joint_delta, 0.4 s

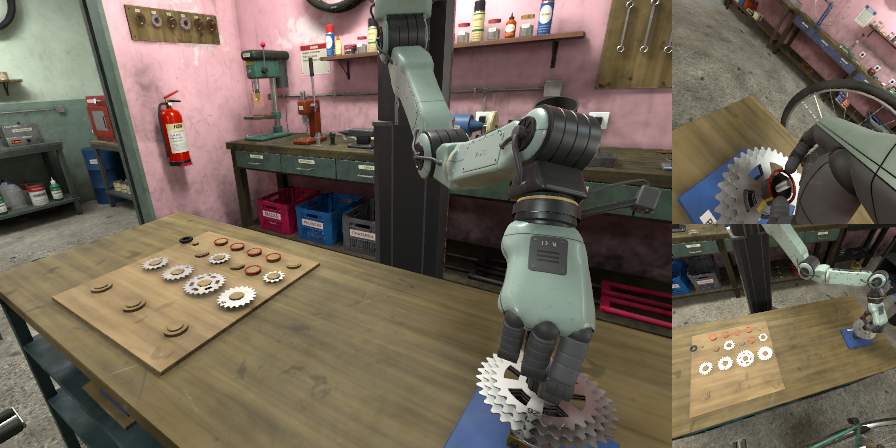R joints -27 48 62 -17 -81 28, 774 310 134, -7 -2 -100, 100 -5 -7, 19, tips 22 29 129, 23 83 131, 8 52 82, -13 49 72. Torso joints 645. Base. Camera 1150 226 450, -86 -36 -37, -36 93 -5

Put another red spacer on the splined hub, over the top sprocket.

R496481531492504503485t500502499i501496498r500500500 B500500500
